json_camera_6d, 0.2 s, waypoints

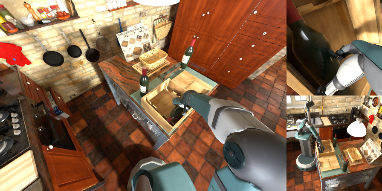R 285 83 719, 55 48 68, -61 -33 72, 86, tips 17 -4 123, 21 97 125, 4 97 125. Base. Head 75 55. Camera 1641, 0 -57 -82
{"arm": {"position": [0.285, 0.083, 0.719], "rotation": [-0.576, 0.810, -0.112, -0.606, -0.331, 0.723], "gripper": 0.086, "thumb": [0.017, -0.004, 0.123], "index": [0.021, 0.097, 0.125], "middle": [0.004, 0.097, 0.125]}, "base": [0.000, 0.000, 0.000], "head": [1.307, 0.961]}

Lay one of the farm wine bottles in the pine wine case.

{"arm": {"position": [0.283, 0.069, 0.701], "rotation": [-0.570, 0.814, -0.115, -0.612, -0.327, 0.720], "gripper": 0.096, "thumb": [0.017, -0.017, 0.119], "index": [0.021, 0.097, 0.125], "middle": [0.004, 0.097, 0.125]}, "base": [0.000, 0.000, 0.000], "head": [1.304, 0.960]}
